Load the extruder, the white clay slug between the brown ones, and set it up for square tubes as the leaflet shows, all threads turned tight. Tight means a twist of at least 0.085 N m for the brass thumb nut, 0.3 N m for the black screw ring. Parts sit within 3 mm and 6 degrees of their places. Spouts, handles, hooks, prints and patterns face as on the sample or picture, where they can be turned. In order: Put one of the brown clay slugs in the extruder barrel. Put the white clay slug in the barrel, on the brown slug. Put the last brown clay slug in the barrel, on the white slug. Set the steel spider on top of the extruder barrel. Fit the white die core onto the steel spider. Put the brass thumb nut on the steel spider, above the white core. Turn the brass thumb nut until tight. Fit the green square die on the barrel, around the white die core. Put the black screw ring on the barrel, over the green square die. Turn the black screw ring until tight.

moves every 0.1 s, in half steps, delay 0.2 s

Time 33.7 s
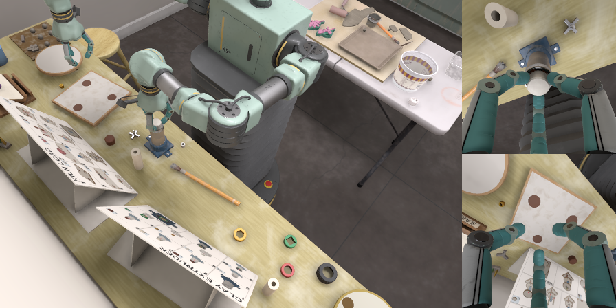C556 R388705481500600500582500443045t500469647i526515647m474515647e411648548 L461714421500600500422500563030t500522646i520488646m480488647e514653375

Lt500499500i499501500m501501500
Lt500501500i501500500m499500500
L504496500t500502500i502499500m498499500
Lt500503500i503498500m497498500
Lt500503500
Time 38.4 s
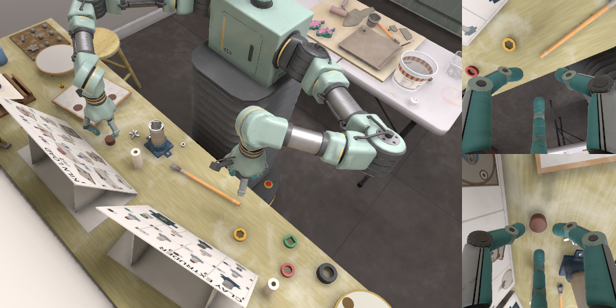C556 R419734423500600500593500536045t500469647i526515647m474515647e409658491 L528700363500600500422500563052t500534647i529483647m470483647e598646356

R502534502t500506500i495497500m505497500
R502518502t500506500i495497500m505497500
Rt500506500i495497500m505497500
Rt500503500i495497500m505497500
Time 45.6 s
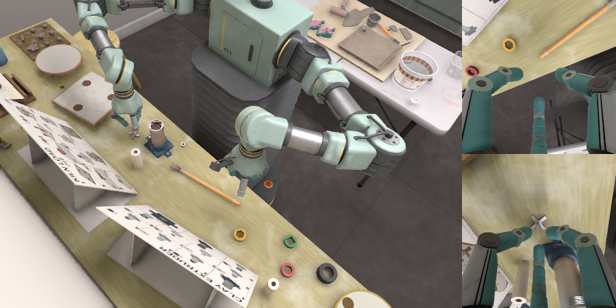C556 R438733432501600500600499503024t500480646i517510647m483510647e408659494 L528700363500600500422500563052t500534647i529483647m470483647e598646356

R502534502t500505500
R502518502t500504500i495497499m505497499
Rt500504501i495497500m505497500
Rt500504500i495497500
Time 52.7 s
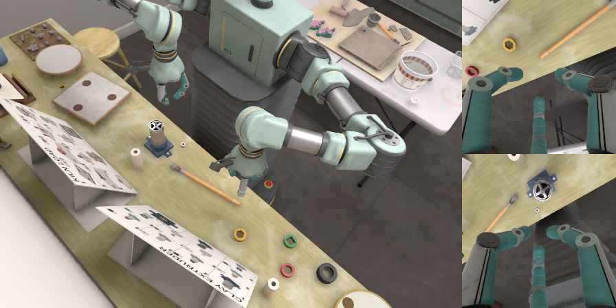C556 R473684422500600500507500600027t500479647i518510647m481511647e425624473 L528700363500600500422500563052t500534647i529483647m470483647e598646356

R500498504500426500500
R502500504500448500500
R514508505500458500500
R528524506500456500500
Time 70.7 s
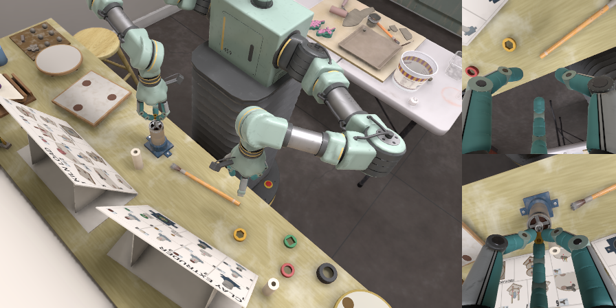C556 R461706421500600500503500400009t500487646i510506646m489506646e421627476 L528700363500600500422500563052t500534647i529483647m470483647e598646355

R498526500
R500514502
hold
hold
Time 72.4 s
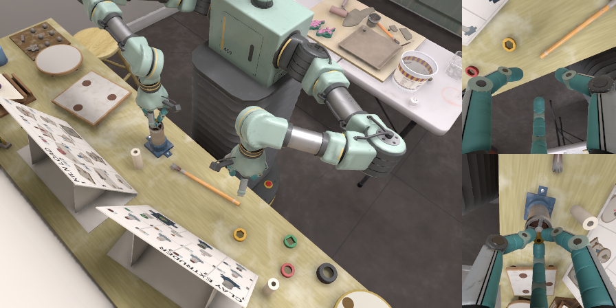C556 R461711421500600500404500471009t500487647i511505646m489506646e419636475 L528700363500600500422500563052t500534647i529483647m470483647e598646355

R500498504500630500500
R500498504500632500500
R500500502500632500500i492495496
R498500502500632500500
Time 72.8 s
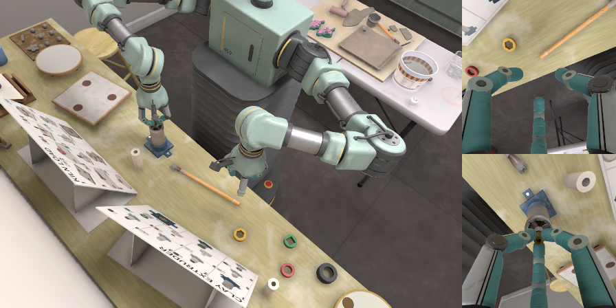C556 R461711421500600500407500538009t500487647i511505646m489506646e418638475 L528700363500600500422500563052t500534647i529483647m470483647e598646355

R498500504500632500500
R498500504500632500500
R500500504500630500500
R500500504500630500500
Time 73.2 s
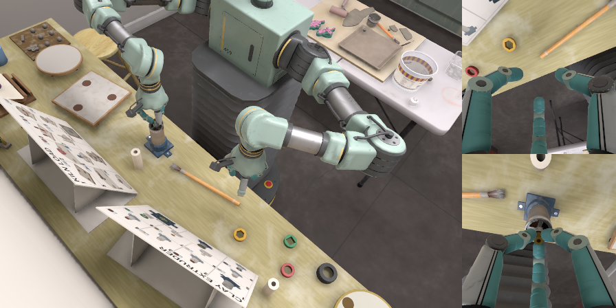C556 R461711421500600500471500596009t500487647i510506646m489506646e417643475 L528700363500600500422500563052t500534647i529483647m470483647e598646355

R500500504500630500500
R500500504500632500500
R500500502500632500500
R500500502500632500500
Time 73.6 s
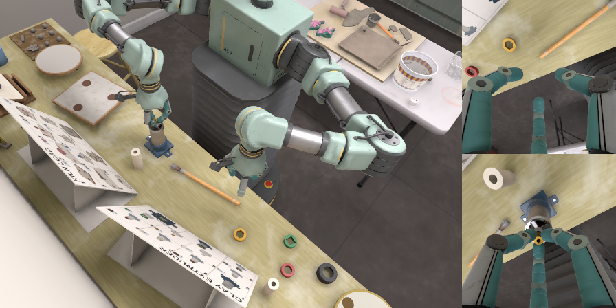C556 R461711421500600500538500592009t500487647i510506646m488506646e416646475 L528700363500600500422500563052t500534647i529483647m470483647e598646355

R500500502500630500500
R500500502500630500500
R500500502500630500500
R500500502500632500500
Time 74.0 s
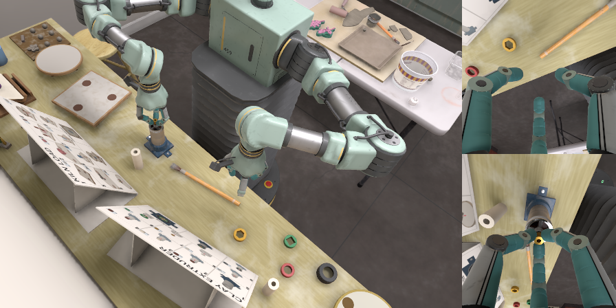C556 R461711421500600500593500538009t500488646i510506647m489507646e416652475 L528700363500600500422500563052t500534647i529483647m470483647e598646355

R500500502500632500500
R500500502500632500500
R500500502500628500500
R500500502500612500500
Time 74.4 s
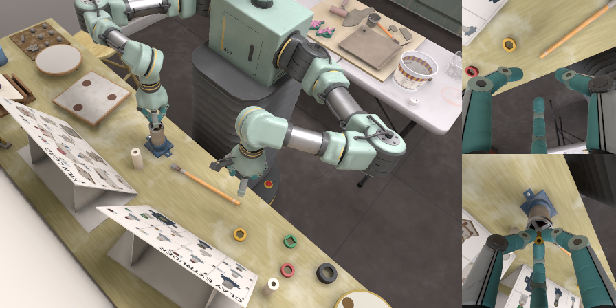C556 R461711421500600500592500461009t500488646i511506647m489507646e415657475 L528700363500600500422500563052t500534647i529483647m470483647e598646355

R500500502500588500500t500505498i494495497m505497498
R500500502500554500500t500502499i498498499m502499499
Rt500499500i501500500m499500500
R500500502500484500500t500498500i502501500m498501500
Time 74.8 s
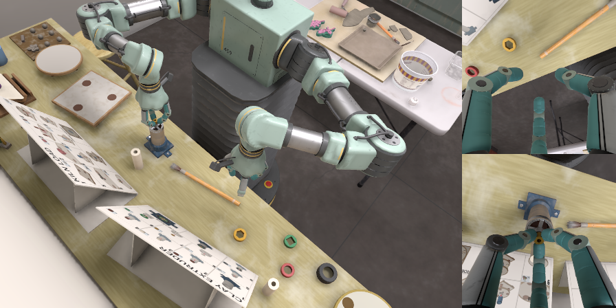C556 R461711421500600500542500409010t500488647i511506647m489507646e416664474 L528700363500600500422500563052t500534647i529483647m470483647e598646355

R500500504500450500500t500497500i503502500m497502500
R500498504498412500500t500496500i503502500m496502500
R500498504498388500500i503502500m498501500
R500496502498374500500
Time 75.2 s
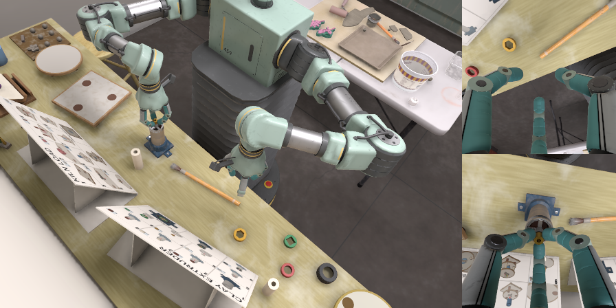C556 R461712421500600500551500414015t500485647i513508647m486508646e416662474 L528700363500600500422500563052t500534647i529483647m470483647e598646355

R500496502500370500500
R500496502500370500500
R500498502500370500500
R500498504498370500500
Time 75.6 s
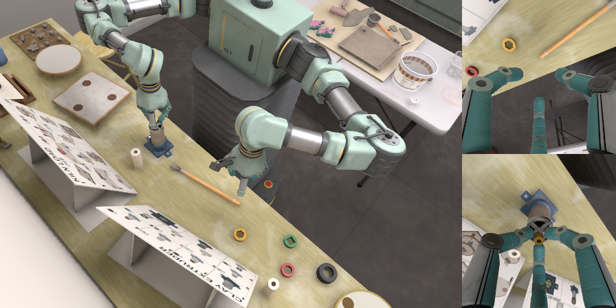C556 R461712421500600500596500471020t500482647i515509647m485509646e415655475 L528700363500600500422500563052t500534647i529483647m470483647e598646355

R500498504498368500500
R500498504500368500500
R500498504500368502500
R500498502500370500500
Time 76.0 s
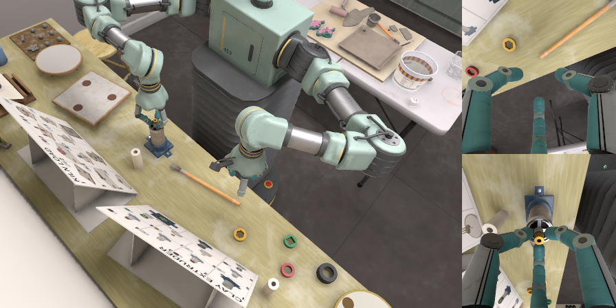C556 R461712421500600500592500539020t500482647i516509647m485509646e416651475 L528700363500600500422500563052t500534647i529483647m470483647e598646355

R500496502498370500500
R500496502500370500500
R500496504500368500500
R500498504500368500500
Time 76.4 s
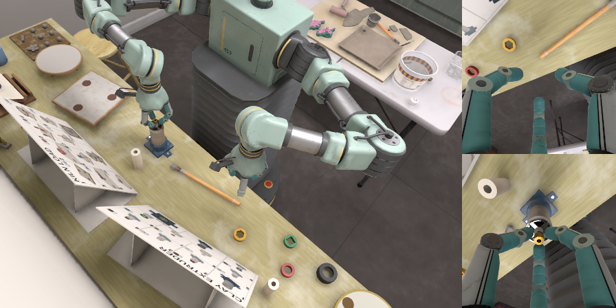C556 R461712421500600500538500593020t500482647i516509647m485509646e416646475 L528700363500600500422500563052t500534647i529483647m470483647e598646355

R500498504500370500500
R500498504498370500500
R500498502498370500500
R500498502500368500500
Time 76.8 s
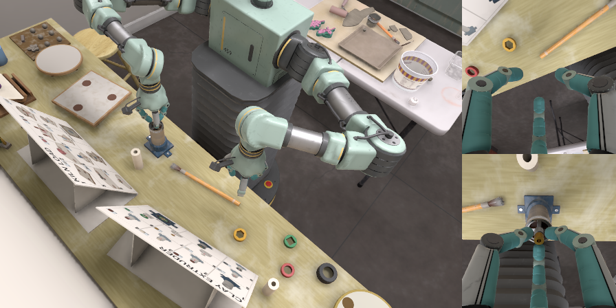C556 R461712421500600500452500588020t500482647i516509647m485509646e418640475 L528700363500600500422500563052t500534647i529483647m470483647e598646356

R498498502500368500500
R500498502500368500500
R500498504500370500500
R500496504500370500500
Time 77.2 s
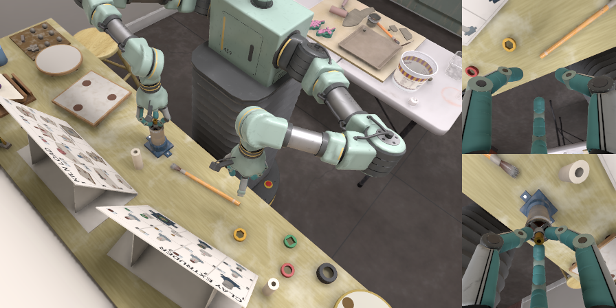C556 R461712421500600500404500528020t500482647i516509647m485509646e419636475 L528700363500600500422500563052t500534647i529483647m470483647e598646356

R500496504500370500500
R500498504500368500500
R500498502500368500500
R500498504500368500500
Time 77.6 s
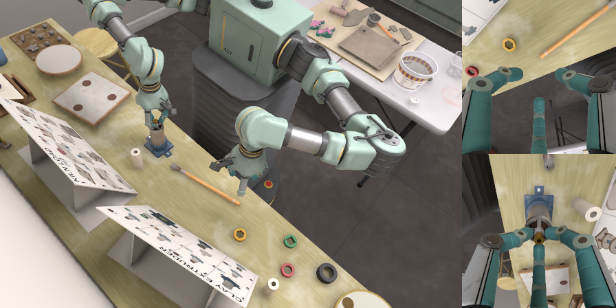C556 R461711421500600500412500452020t500482647i516509647m485509646e420633475 L528700363500600500422500563052t500534647i529483647m470483647e598646355

R500498502500372500500t500505500i496497500m503498500
R500498502500390500500i495497500m504498500
R500498504500412500500t500506500m504498500
R500498504500446500500t500506500i495497500m504498500
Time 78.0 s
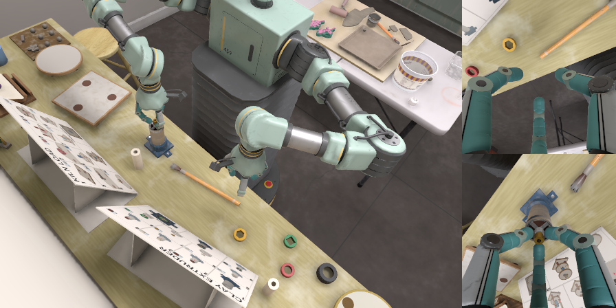C556 R461712421500600500471500404016t500484647i514508647m486508646e421631475 L528700363500600500422500563052t500534647i529483647m470483647e598646355

Rt500500499i499499499m502499500
Rt500504498i495496497m505497498
Rt500507496i491494494m509495495
hold
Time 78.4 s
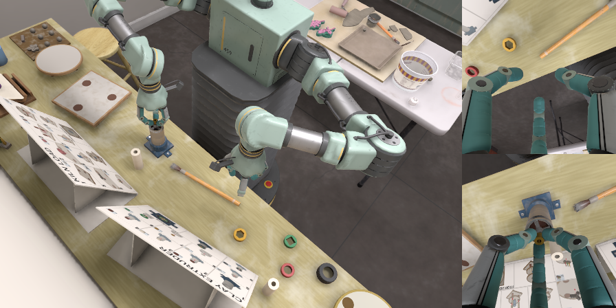C556 R461712421500600500502500400011t500487647i512507648m488507647e421630475 L528700363500600500422500563052t500534647i529483647m470483647e598646355

R500498502498504500500
R500496502498524500500
R500496502500550500500
R500496504500584500500
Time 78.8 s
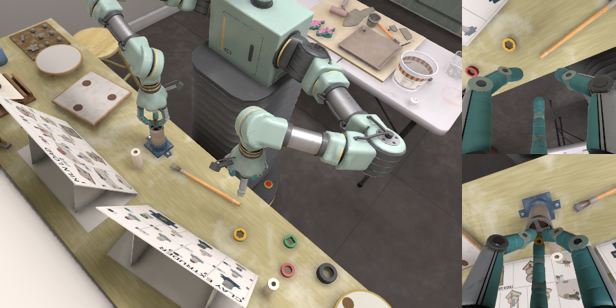C556 R461712421500600500501500400009t500488647i511506647m489506647e421630475 L528700363500600500422500563052t500534647i529483647m470483647e598646355

R500498504500608500500
R500498504500624500500
R498498504500630500500
R498498502498632500500
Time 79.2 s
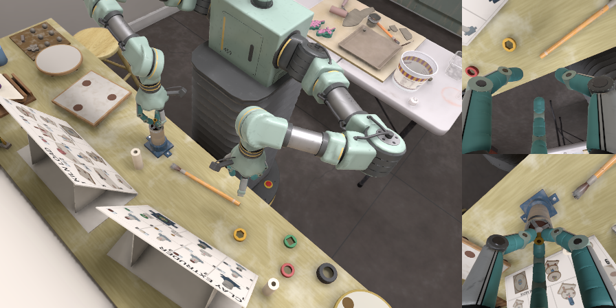C556 R461712421500600500453500412009t500488647i511506647m489507647e420632475 L528700363500600500422500563052t500534647i529483647m470483647e598646355

R500498502498632500500
R500498504500632500500
R500496504500630500500
R500496502500630500500
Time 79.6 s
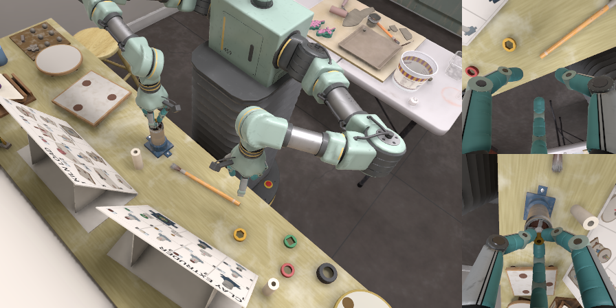C556 R461712421500600500404500471009t500488647i511506647m489507647e419635475 L528700363500600500422500563052t500534647i529483647m470483647e598646355

R500498502500630500500
R500498502498632500500
R500498504498632500500
R500498504498632500500
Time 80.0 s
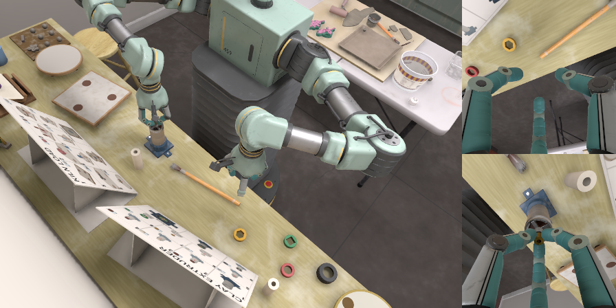C556 R461712421500600500412500547009t500488647i511506647m489507647e418638475 L528700363500600500422500563052t500534647i529483647m470483647e598646356

R500498504500630500500
R500498502500630500500
R500498504500630500500
R500496504500632500500i492496496m508495495
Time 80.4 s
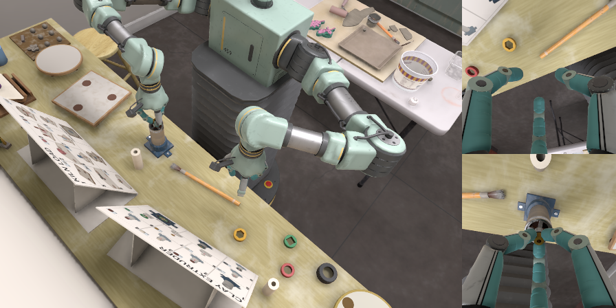C556 R461712421500600500462500593009t500488647i511506647m489507647e417641475 L528700363500600500422500563052t500534647i529483647m470483647e598646356

R500498504500632500500
R500498502500632500500
R500498502500632500500
R500498502500630500500
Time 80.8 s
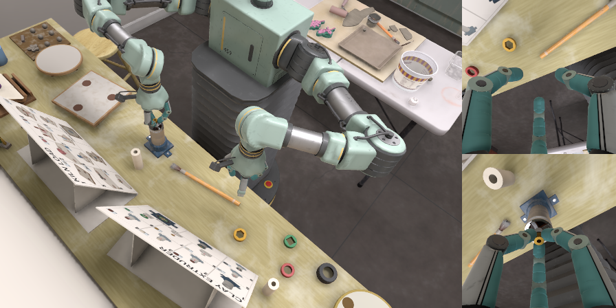C556 R461712421500600500548500588009t500488647i511506647m489506646e416647475 L528700363500600500422500563052t500534647i529483647m470483647e598646356

R500496504500630500500e496538498
R500498504500630500500
R500498504500632500500
R500498502498632500500
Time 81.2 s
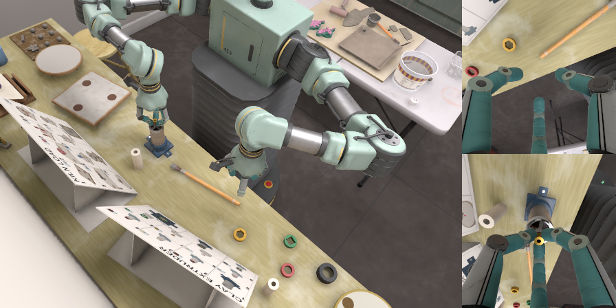C556 R461712421500600500596500529009t500488647i511506647m489507646e416653475 L528700363500600500422500563052t500534647i529483647m470483647e598646356

R500496502498632500500
R500498504500630500500
R500498504500626500500
R500498502500610500500
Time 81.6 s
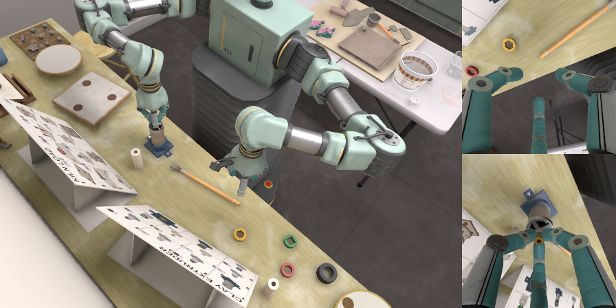C556 R461711421500600500588500452009t500488647i511506647m489507646e415659474 L528700363500600500422500563052t500534647i529483647m470483647e598646356

R500498502500588500500t500505498i494497497m505496497
R500496502500556500500t500502499i498499499m502499499
R500498504500524500500t500499500i501500500m499500500
R500498504500484500500t500498500i502501500m498501500
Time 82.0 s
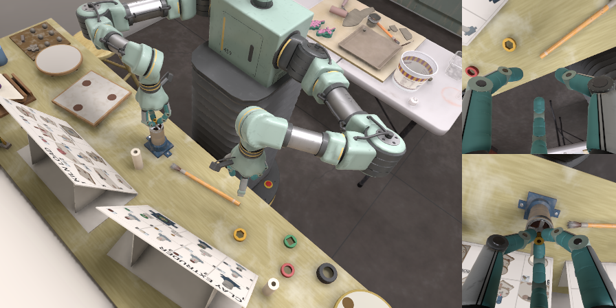C556 R461712421500600500547500412009t500487647i511506647m489507646e416663474 L528700363500600500422500563052t500534647i529483647m470483647e598646356

R500498504500450500500t500497500i503502500m497501500
R500496504500414500500t500496500i503502500m497502500
R500496502498390500500m498501500
R500498502500374500500
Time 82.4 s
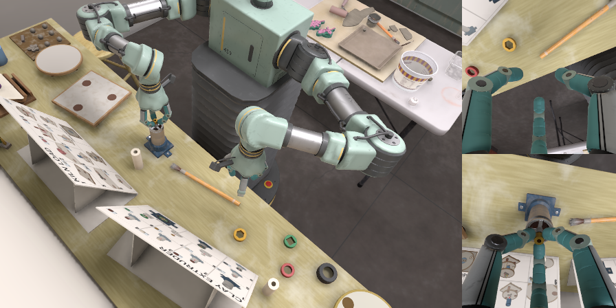C556 R461712421500600500552500414015t500485647i514507647m487508646e416661474 L528700363500600500422500563052t500534647i529483647m470483647e598646356

R500498502500370500500
R500498504500370500500
R500498504500370500500
R500498504500368500500m499500500
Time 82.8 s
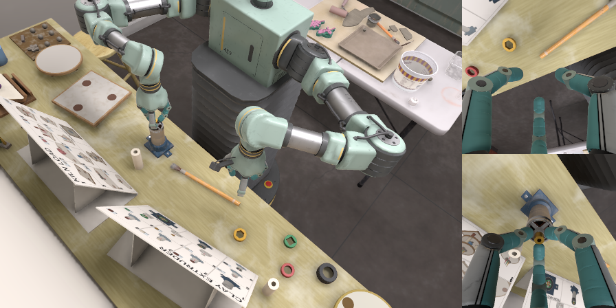C556 R461712421500600500596500472019t500482647i515509647m485509646e416655474 L528700363500600500422500563052t500534647i529483647m470483647e598646356

R500496504500368500500
R500498502500368500500
R500496502500370500500
R500498502500370500500
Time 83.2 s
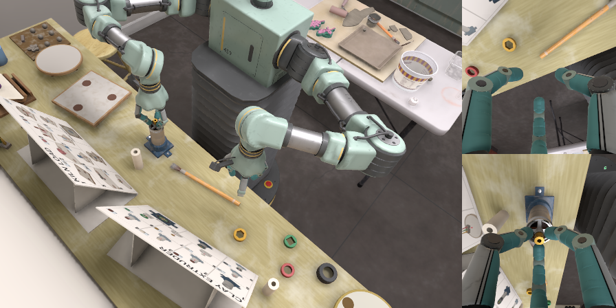C556 R461712421500600500592500539020t500482647i515509647m485509646e416651475 L528700363500600500422500563052t500534647i529483647m470483647e598646356

R500498504500370500500
R500498504500368500500
R500498504500368500500
R500496504500368500500
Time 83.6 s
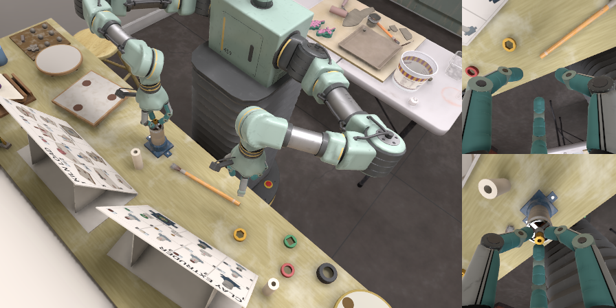C556 R461712421500600500528500596020t500482647i515509647m484509646e417644475 L528700363500600500422500563052t500534647i529483647m470483647e598646356

R500498504500370500500
R500496504500370500500
R500498502500370500500
R500496502500370498500
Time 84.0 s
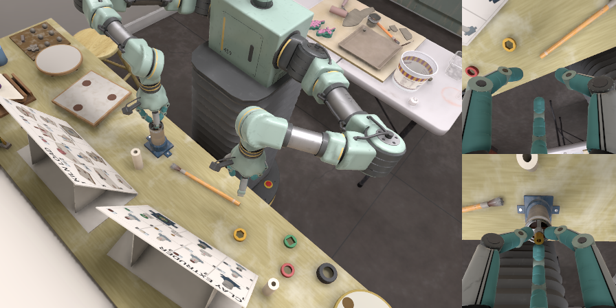C556 R461712421500600500452500588020t500482647i515509647m484509646e418640475 L528700363500600500422500563052t500534647i529483647m470483647e598646356

R500498502500370498500
R500498502500368498500
R498498504498368500500
R500498504498368500500
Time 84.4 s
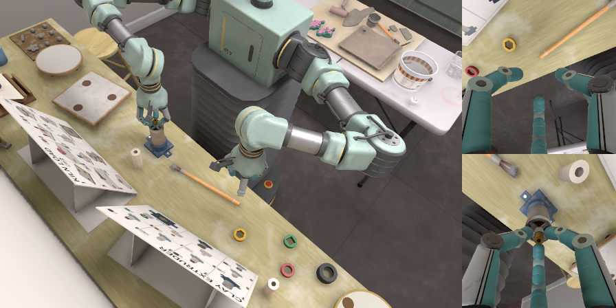C556 R461711421500600500407500538020t500482647i515509647m484509646e419637475 L528700363500600500422500563052t500534647i529483647m470483647e598646356

R500498504500370500500
R500498502500370500500
R500496502500370500500
R500498504500368500500
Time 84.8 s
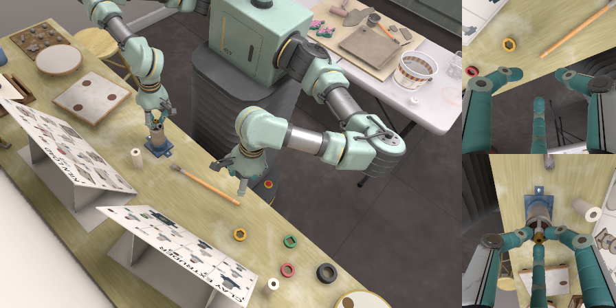C556 R461712421500600500408500461020t500482647i515509647m484509646e419634475 L528700363500600500422500563052t500534647i529483647m470483647e598646356

R500498504500372500500t500505499i495498499m504498500
R500498504500388500500t500506499i495497499
R500498504500412500500t500506500i495497500m504498500
R500498502498446500500t500505500i496498500m505498500
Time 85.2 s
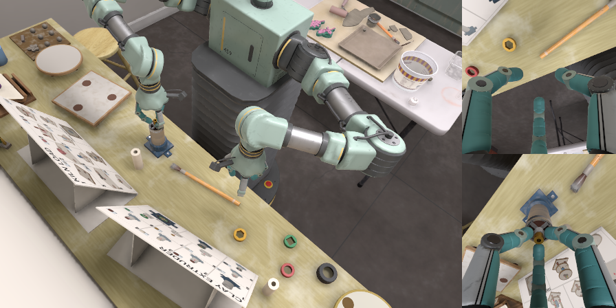C556 R461712421500600500471500404016t500484647i514508647m486508647e421631475 L528700363500600500422500563052t500534647i529483647m470483647e598646356

R500498502498474500500t500499500i501500500m505498500
Rt500503498i496497498m504498498
Rt500505497i494495496m506497496
Rt500506497
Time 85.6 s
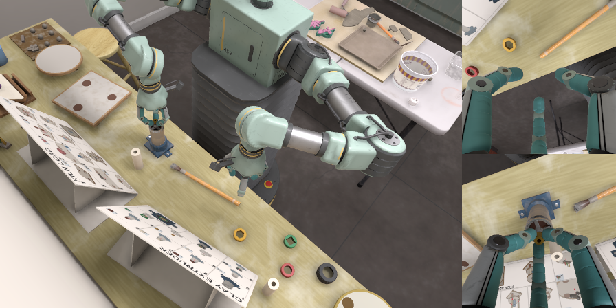C556 R461712421500600500503500400011t500486647i512507647m488506648e421630475 L528700363500600500422500563052t500534647i529483647m470483647e598646356

hold
R500498504500504500500
R500496504500524500500
R500496502500550500500
